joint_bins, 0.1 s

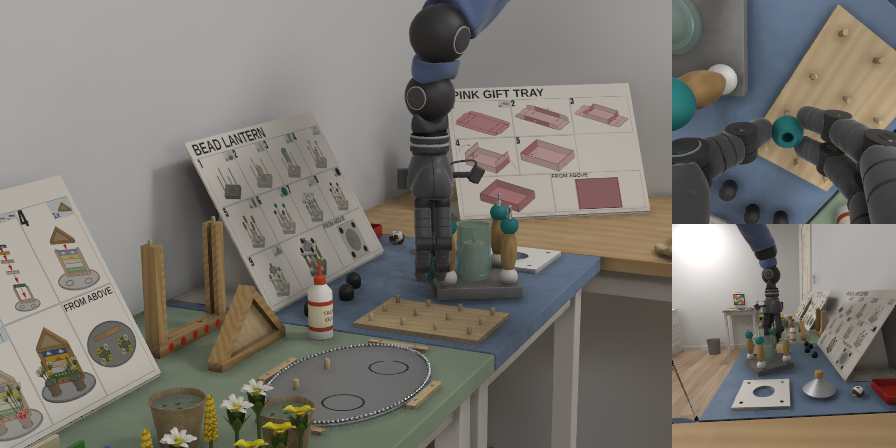R joints -38 127 13 120 -50 10 48, 602 -497 76, 0 1 -100, -4 100 1, 19, tips 0 -21 176, 15 20 178, -15 21 178. Torso joints 643. Base. Camera 729 1198 538, 1 -97 -23, -100 -1 -2

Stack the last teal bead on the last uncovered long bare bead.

137 128 126 128 123 134 127 7 128 130 127 128 128 128 128 127 128 128 128 128 128
